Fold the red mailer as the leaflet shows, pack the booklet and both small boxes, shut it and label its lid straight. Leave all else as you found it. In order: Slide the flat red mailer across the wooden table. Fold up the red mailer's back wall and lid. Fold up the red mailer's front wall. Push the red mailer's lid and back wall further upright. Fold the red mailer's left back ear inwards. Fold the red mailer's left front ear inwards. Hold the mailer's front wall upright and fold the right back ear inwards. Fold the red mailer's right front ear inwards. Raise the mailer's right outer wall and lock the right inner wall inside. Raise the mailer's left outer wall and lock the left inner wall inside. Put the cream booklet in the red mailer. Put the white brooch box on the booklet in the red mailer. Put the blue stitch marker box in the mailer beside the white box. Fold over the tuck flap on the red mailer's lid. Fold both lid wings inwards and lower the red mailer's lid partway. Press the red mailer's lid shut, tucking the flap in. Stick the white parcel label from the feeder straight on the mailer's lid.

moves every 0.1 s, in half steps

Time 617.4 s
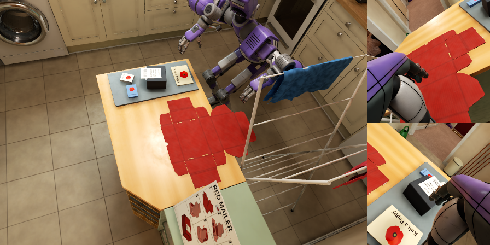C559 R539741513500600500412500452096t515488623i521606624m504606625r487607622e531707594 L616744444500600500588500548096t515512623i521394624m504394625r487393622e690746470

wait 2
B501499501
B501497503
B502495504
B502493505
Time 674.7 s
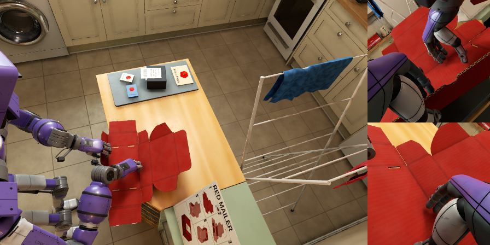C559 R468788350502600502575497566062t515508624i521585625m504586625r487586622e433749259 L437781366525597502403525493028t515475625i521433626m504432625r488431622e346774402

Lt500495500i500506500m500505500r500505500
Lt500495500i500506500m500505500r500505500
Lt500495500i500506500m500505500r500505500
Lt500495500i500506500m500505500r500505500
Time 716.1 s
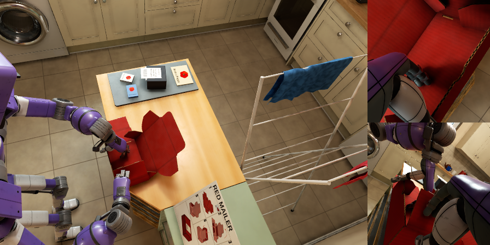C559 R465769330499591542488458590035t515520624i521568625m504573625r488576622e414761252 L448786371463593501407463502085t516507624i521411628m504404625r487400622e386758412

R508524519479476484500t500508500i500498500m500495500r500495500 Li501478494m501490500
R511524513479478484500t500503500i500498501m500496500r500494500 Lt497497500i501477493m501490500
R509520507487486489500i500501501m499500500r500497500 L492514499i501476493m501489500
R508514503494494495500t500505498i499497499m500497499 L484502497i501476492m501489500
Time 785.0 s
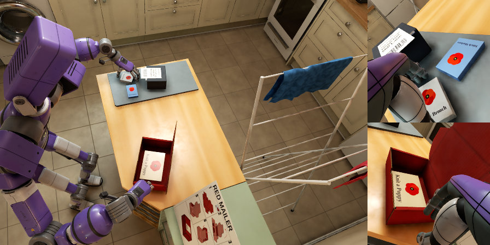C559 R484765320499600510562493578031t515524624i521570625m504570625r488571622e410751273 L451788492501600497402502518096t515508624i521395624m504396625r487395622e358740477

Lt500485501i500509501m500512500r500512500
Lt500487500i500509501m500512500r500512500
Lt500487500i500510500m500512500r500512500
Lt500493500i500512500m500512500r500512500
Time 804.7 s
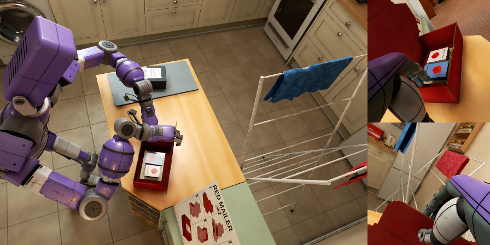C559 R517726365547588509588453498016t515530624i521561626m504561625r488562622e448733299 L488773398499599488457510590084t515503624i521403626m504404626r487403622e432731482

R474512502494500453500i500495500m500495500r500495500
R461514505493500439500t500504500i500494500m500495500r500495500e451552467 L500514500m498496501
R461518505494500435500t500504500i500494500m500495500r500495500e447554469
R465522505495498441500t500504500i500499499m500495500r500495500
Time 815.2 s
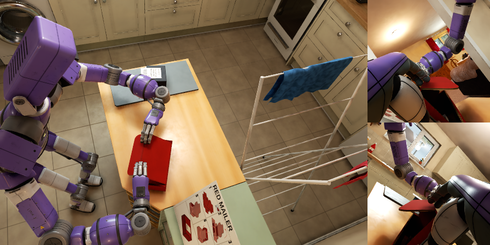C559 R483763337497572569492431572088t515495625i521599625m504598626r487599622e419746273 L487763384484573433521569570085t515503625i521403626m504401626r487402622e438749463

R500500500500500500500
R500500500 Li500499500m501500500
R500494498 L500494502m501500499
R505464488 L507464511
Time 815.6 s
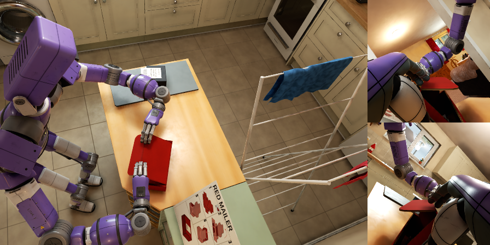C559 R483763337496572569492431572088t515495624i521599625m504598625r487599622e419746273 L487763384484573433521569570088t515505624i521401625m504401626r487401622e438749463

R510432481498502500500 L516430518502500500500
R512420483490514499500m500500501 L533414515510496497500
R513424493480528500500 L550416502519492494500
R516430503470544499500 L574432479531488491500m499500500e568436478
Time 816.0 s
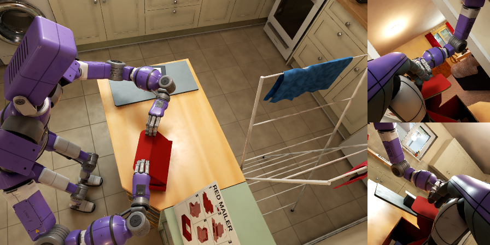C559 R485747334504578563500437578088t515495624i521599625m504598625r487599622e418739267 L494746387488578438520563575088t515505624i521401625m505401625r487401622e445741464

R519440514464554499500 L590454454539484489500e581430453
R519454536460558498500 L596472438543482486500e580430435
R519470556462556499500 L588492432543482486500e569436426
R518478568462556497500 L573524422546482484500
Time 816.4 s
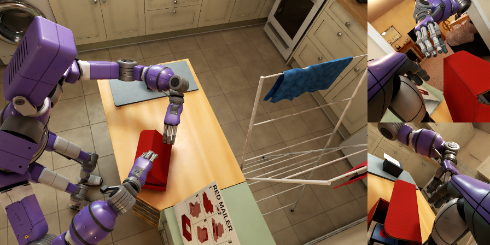C559 R490738340523592531535462586088t515495624i521599625m504598626r487599622e418726260 L514741376500594465515535593088t515505624i521401625m504401625r487401622e461726451

R520478566462556497500 L552556416546482484500
R519480552470548495500 L535564423541482486500
R513484531480534494500 L526554438531486487500
R505494514490516497500 L515534463519492490500
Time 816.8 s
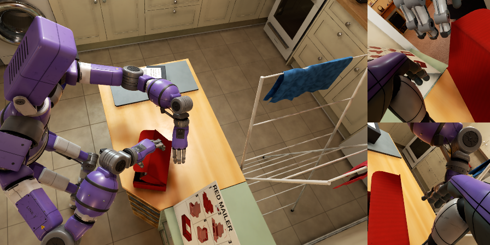C559 R494734349531595501562479576088t515495624i521599625m504598626r487599622e432720269 L524752362512599494505505600088t515505624i521401625m504401625r487401622e468721435

R501498506 L503514484
hold
hold
hold
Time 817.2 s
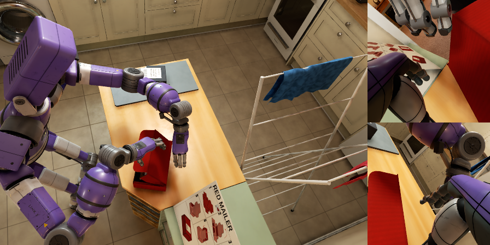C559 R494734350532595499563480575088t515495624i521599625m504598626r487599622e434720270 L524754360514599498504502600088t515505624i521401625m504401625r487401622e469721433

L500502500
L500502500
L500502500
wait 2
R493528530500502500500 L499548494
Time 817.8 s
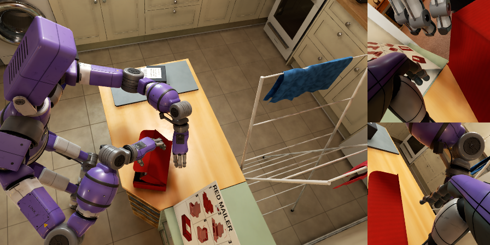C559 R494734350532595499563479575088t515495624i521599625m504598626r487599622e433720270 L524755360514599498504502600088t515505624i521401625m504401625r487401622e468721433

R487554557 L497592490
R479560550 L495596490
R474552526 L493566487
R465552509 L487554487
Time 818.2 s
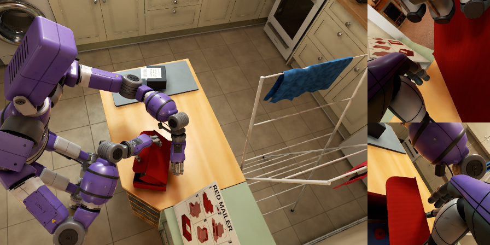C559 R489747359532595499564480574089t514495624i521599625m504598626r487599622e435728275 L523773357514599498504502600088t515505624i521401625m504401625r487401622e466729431

R468550503 L487544489
R486550501t501501500 L484528497e495510508
R502548500 L482514500
R514538499 L488504503
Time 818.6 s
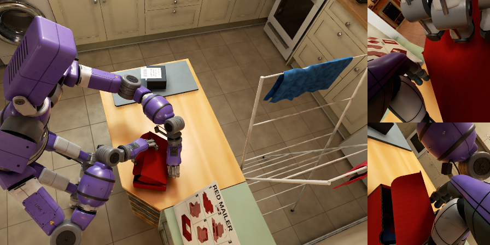C559 R487757360532595499564480574090t516493624i520600625m504598626r487599622e430734274 L519778356514599498504502600088t515505624i521401625m504401625r487401622e464732432

R520528498
R522522498
R518518498t498504501i501498500e502500500
R506522499e498502498 L500500498
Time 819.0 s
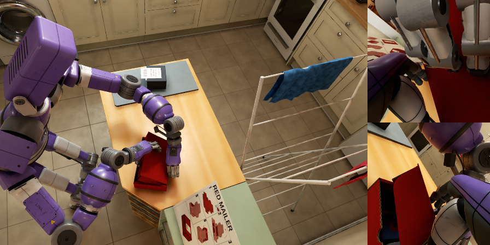C559 R490761359531595499564480574090t516493624i521599625m504598626r487599622e430735274 L519778356514599498504502600088t515505624i521401625m504401625r487401622e464733433

R494528499t498505501i501498500
R490526501
R490524501t497505501i501497501
R490522501
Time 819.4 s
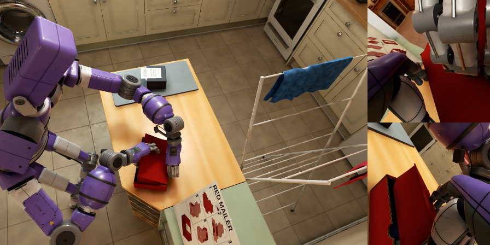C559 R488766359532595500564479574089t517495624i520600625m504598626r487599622e428737274 L519778356514599498504502600088t515505624i521402626m504401625r487401622e464733432

R490520501i502496502
R494514501t496504500i502495501
Ri502495501 Li501500500
Ri502495501
R500502500t495504500
Ri502494502
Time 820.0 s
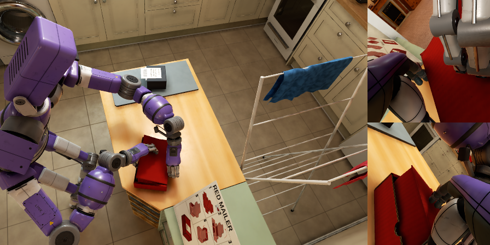C559 R487768360532595500564479574088t516495624i520600625m504598626r487599622e426739274 L519778356514599498504502600088t515505624i521402626m504401625r487401622e464733432

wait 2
Rt495503501i503494501
Ri503494501
Ri503494501 Li500499499
hold
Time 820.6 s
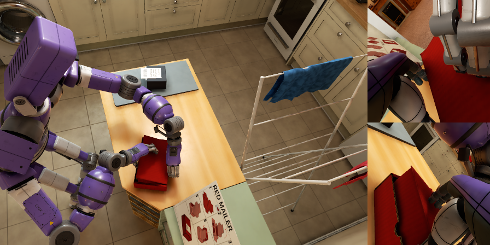C559 R487768360532595500564479574089t516495625i521599625m504598626r487599622e427739274 L519778356514599498504502600088t515505624i521402625m504401625r487401622e464733433

Rt494504500i502494501
R498500500501502508500
R496494502508506521500 L502500500
R494492503511510529500
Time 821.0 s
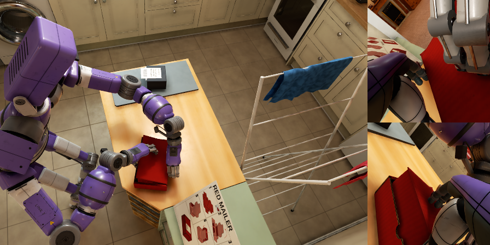C559 R486767360523597503569482570087t512496625i522598625m504598626r487599622e427738274 L519778356514599498504502600089t515505624i521401625m504401625r487401622e464733432

R492492503513512531500i502494501 Li500500501
R490504503510512525500t500501500
R486520503503510514500t504498500 Li500501501
R486532503497506508500t505497500i500498501 L504494500i500501500
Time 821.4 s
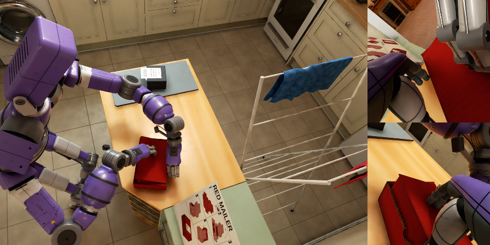C559 R483769361509599507577489563084t512497625i523596626m504598626r487599622e428739275 L520778356514599498504502600089t515505624i521401626m504401625r487401622e464733432

R490532503498504504500 L512486499
R494528501i499499501 L519464510
R496528502498502502500 L521434532
R496522502i499500500 L517426562
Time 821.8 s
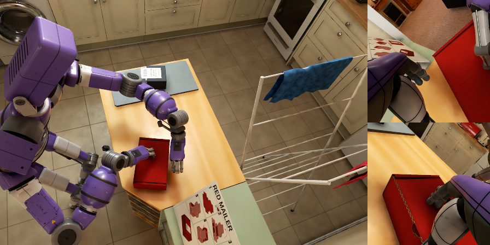C559 R482774361508600506578490561087t515495625i522595627m503599625r487599622e427742276 L523768361514599498504502600088t515505624i521401625m504401625r487401622e466729433

R498512502i499501499 L506444589
R498496498i499502499m501499500 L501462604
R497470492i499502499 L498470606e481482573
R494448473i500502499 L499478582
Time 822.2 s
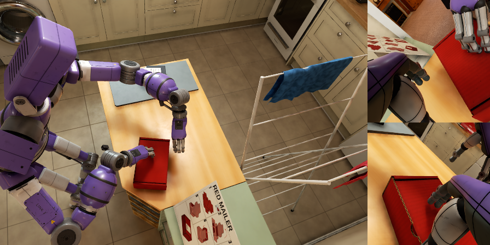C559 R481770360508600506578491562087t515495625i521597626m504598625r487599622e427741276 L524759382515599498504502600088t515505624i521401625m504401625r487401622e463725448

R489448447 L499490538
R489466445i500501500 L497500506
R495482467 L500500498
hold
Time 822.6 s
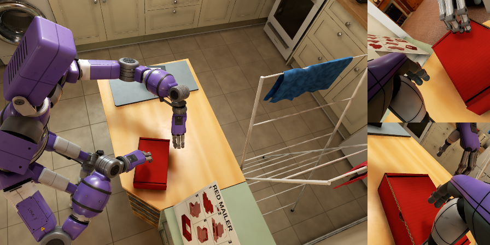C559 R479764351507600506578491562088t515495625i521599625m504598625r487599622e423734268 L523759385514599498504502600088t515505624i521401625m504401625r487401622e462724451

R502500502
hold
hold
hold
hold
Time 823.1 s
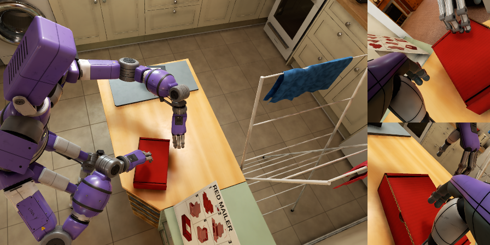C559 R479764351507600505578491562088t515495625i521598625m504598625r487599622e423734268 L523759385514599498504502600088t515505624i521401625m504401625r487401622e462724451

L500500498
hold
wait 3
Lt500502500i501498500m501499500r500508500
Lt500505500i502495500m501496501r500535493
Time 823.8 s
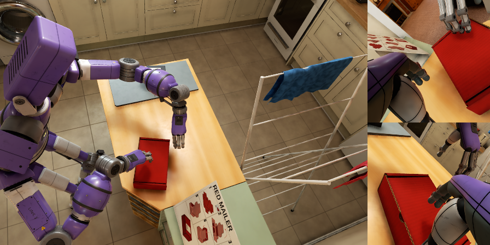C559 R479764351507600505578491562088t515495625i521598625m504598625r487599622e423734268 L523759385514599498504502600089t515505624i521401625m504401625r487402622e462724451

Lt500506499i502497500m502494500r502554470
Lt500505499i502495499m502494500r503549453
Lt500503499r503525453
hold
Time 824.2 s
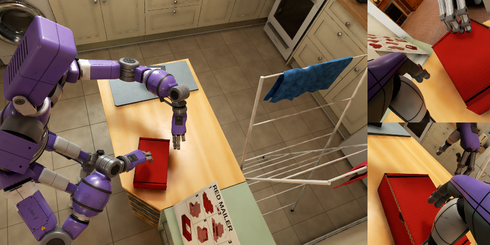C559 R479764351507600505578491562088t515495625i521598625m504598625r487599622e423734268 L523759385514599498504502600096t515511623i524396625m506395625r490460578e462724451

Lr500499490
Lr500500497
R507500493498492500500t500505500i500495500m500494500r500494500 L488498521502506500500t500490501i500506501m500506500
R520502480496478500500t500510500i500489500m500488500r500489500 L467496559508514501500t500484501i500512501m500511500
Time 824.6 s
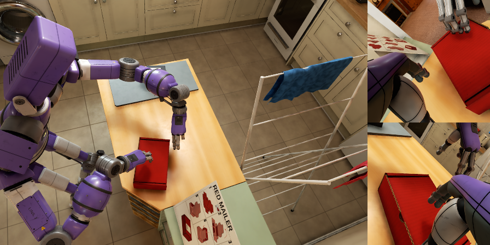C559 R480764351507600505577491563086t515496625i521597625m504597625r487598622e423734268 L522759386514599498505501600096t515510623i524395625m506395625r490460567e461724452

R529502470496468498500t500510500i500488500m500488500r500488500 L450494592514526501500t500485501i500512501m500512500r500500499
R531500469496466498500t500510499i500489500m500488500r500488500 L441492603520536502500t500488500i500512500m500512500
R531500467494466497500t500510500i500488500m500488500r500488500e505474488 L436492609528544499500t500487500i500512500m500512500
R533502467494468497500t500510500i500489500m500488500r500488500e509476493 L436492609533544495500t500485500i500511500m500512500
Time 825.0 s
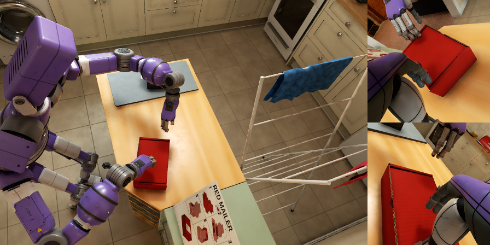C559 R486764344508600503559493580058t515509624i521583626m504582625r488582622e423729265 L510757407516598509529487595066t515492624i524412626m506411625r490460566e455721465

R533502467494466497500t500511500i500490500m500495500r500495500 L434492611535544491500t500486500i500511500m500512500
R531500469496466498500t500509500m500495500r500495500 L432494610533544489500t500489500i500512500m500512500
R531502467496466498500t500502500m500498500 L432496612531546489500t500491500i500512500m500512500
R533502467494466495500t501513497i500491498m500493499 L432496612529546487500t500501500i500505500m500505500e423462571
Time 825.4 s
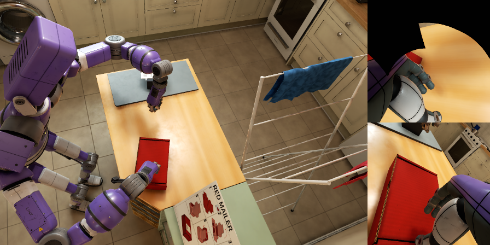C559 R493765337509600502537495593038t515520625i521573626m504574625r488574622e426726266 L497756431530592524555462575036t515477624i524426626m506426625r490460566e443716480

R533502467494464495500t500500499i500499500m499500500 L429498614528546484500t500497499i500503499m500502499r500500499
R531502469494466497500t501511498i500495499m500497499 L431502614524544482500t500501500i500503500m500502500r499500500
R524500474494474497500t499496501i500505501m500502501 L431502616522544480500t500497500i500504500m500505500r500500501
L432502612520542478500t500497500m500504500r500500501
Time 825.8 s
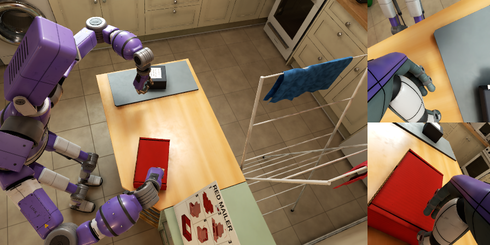C559 R500765330511599501514498599028t516527623i521569625m504571625r488573622e431725270 L483755456551581527568442545031t515476624i524431625m506430625r490460566e419704495

L429508614518544476500m500501500
R500500500500500500500i500501500 L432514612514544475500t501490498i499505499m500503499r500500497e347400506
L441522603512540477500t500499500i500501500m500501500r500500499
Rt500499500 L452528584508532481500t500495499i500504499m500504499r500500499
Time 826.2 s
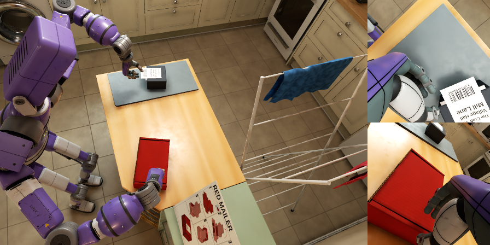C559 R500765330511599501513498599035t515522624i521572625m504573626r488573622e432725270 L469758480573567516565426516020t516469623i523435625m506433625r490460565e388684497

L465526559505522486500t499504501i500498500m500499500r500500501
L476518542503512492500m500499501r500500501
L486510523500506498500i500497501
L495504510500502500500
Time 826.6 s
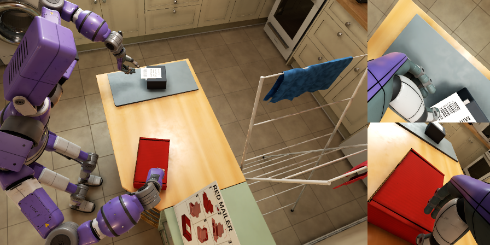C559 R500765330511599501513498599036t515521624i521572625m504573626r488573622e432725270 L464762489578562509561421507025t515473624i523433625m506432625r490460566e379679494

hold
hold
hold
hold
L510530495
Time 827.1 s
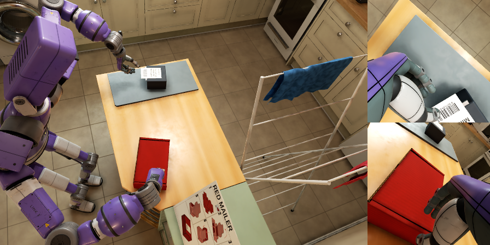C559 R500765330511599501513498599036t515521624i521572625m504573626r488573622e432725270 L464763489578562509561421507026t515473624i524432626m506432626r490460566e379679494

L523556494
L532546497
L534524501
L532506503
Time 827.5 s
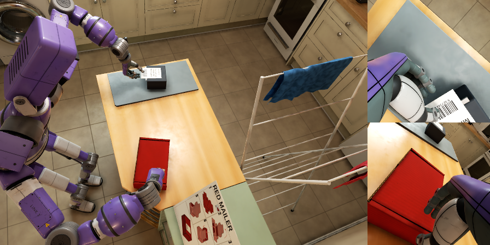C559 R500765330511599501513498599036t515521624i521572625m504573626r488573622e432725270 L471771489578562509561421507026t515473624i524432626m506432626r490460566e387684497

L528498503
L518498502
hold
hold
hold
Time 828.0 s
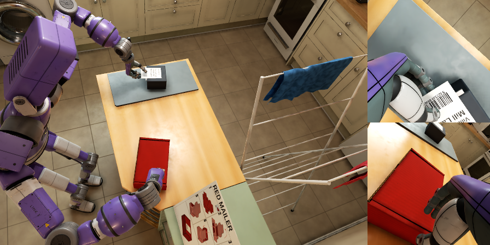C559 R500765330511599501513498599036t515521624i521572625m504573626r488573622e432725270 L474771489578562509561421507026t515473624i524432626m506432626r490460566e390686498

hold
hold
L500500502
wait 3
Lt500495500i500506500m500506500
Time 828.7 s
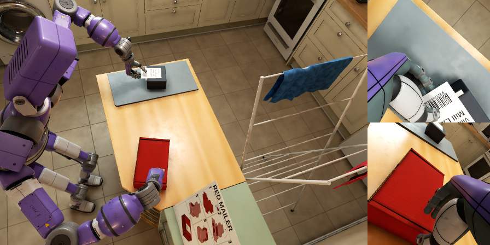C559 R500765330511599501513498599036t515521624i521572625m504573626r488573622e432725270 L474771489578562509561421507026t515473624i524432626m506432626r490460566e390686498

hold
Li500506499
Lt500496500i500506499m500506499
Lt500497500i500506500m500506500
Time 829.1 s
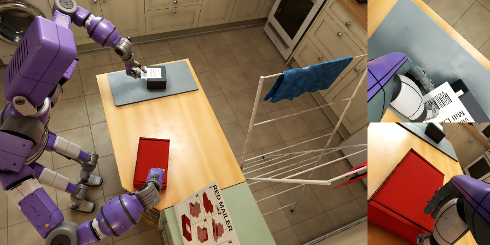C559 R500765330511599501513498599036t515521624i521572625m504573626r488573622e432725270 L474771489578562509561421507012t515467624i524440625m506440625r490460566e390686498

Lt500497500i500504500
Lt500496500i500504500m500505500
Lt500496500i500505500m500505500
Lt500496500m500505500
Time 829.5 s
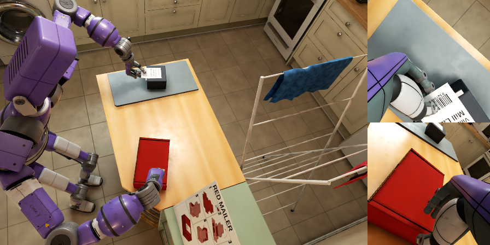C559 R500765330511599501513498599036t515521624i521572625m504573626r488573622e432725270 L474771489578562509561421507002t515463624i524446626m506447626r490460566e390686498

Lt500496500i500505500m500504500
L502490500t500499500i500502500m500501500e490504501
L504474500t501494498i499503499m500503498r500500499
L508460501t501488495i498505497m499506496r500500497
